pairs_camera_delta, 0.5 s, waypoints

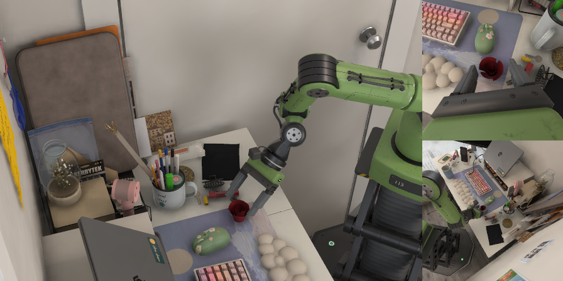R 78 160 1825, -58 80 13, -70 -58 43, 70. Camera 1467, 0 -70 -71

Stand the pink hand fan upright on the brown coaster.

position x=-48 y=-39 z=-54 rotation rx=-7.1 ry=+8.5 rz=+11.0
